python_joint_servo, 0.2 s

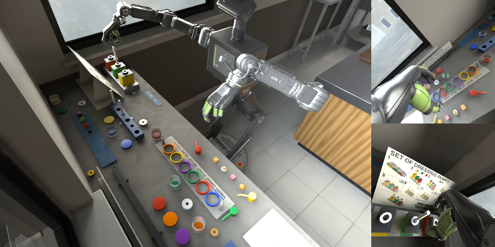R joints 105 75 -84 73 79 -75 14, 517 -565 273, 0 0 -100, 96 -28 0, 14, tips 17 27 106, 17 67 108, 6 44 74, -10 40 66, -21 39 59. L joints 140 72 -106 113 93 -86 40, 425 328 347, -1 0 -100, -100 0 1, 58, tips 15 -11 124, 24 -83 125, 7 -83 125, -10 -40 66, -22 -39 60. Torso joints 457. Base. Camera 872 785 962, -38 -57 -73, -83 55 1
right.servo_j([1.839, 1.308, -1.464, 1.281, 1.372, -1.311, 0.246])
right.gripper.move(0.014)
right.move_thumb(0.017, 0.027, 0.106)
right.move_index(0.017, 0.067, 0.108)
right.move_middle(0.006, 0.044, 0.074)
right.move_ring(-0.010, 0.040, 0.066)
right.move_little(-0.021, 0.039, 0.059)
left.servo_j([2.445, 1.259, -1.846, 1.969, 1.617, -1.500, 0.696])
left.gripper.move(0.058)
left.move_thumb(0.015, -0.011, 0.124)
left.move_index(0.024, -0.083, 0.125)
left.move_middle(0.007, -0.083, 0.125)
left.move_ring(-0.010, -0.040, 0.066)
left.move_little(-0.022, -0.039, 0.060)
torso.move(0.457)
base.move(0.000, 0.000, 0.000)

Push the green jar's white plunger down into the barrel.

right.servo_j([1.869, 1.278, -1.444, 1.276, 1.354, -1.368, 0.258])
right.move_thumb(0.017, 0.026, 0.106)
right.move_little(-0.022, 0.039, 0.059)
left.move_middle(0.007, -0.082, 0.125)
left.move_little(-0.021, -0.039, 0.060)
